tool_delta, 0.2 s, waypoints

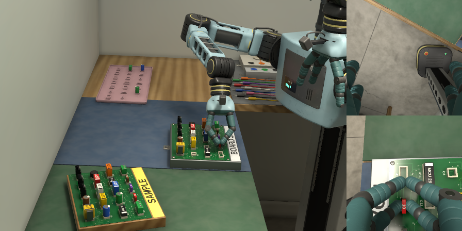R 171 694 1395, 2 86 -50, -100 3 1, 0, tips 19 -5 130, 19 8 130, -19 9 131, -19 -9 132. L 356 401 1082, 0 100 0, -44 0 90, 112, tips 19 66 131, 19 -66 131, -19 -66 131, -19 66 131. Base. Camera 755, 2 40 91, 100 -5 0

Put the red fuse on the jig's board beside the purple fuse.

R500500500500500500516t500487501i500510500m500507499r500493499 L500500500 B500500500
